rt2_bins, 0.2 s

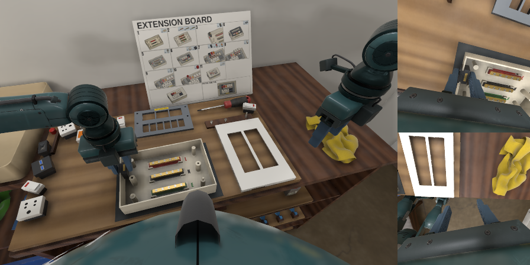R 398 -294 162, 0 -1 -100, 49 -87 1, 60. L 372 197 64, 0 0 -100, 25 -97 -1, 25. Base. Head 0 49. Camera 107 0 504, 66 0 -75, 0 -100 0

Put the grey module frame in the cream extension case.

0 128 128 128 128 128 128 116 129 128 138 128 128 128 196 128 128 128 128 128
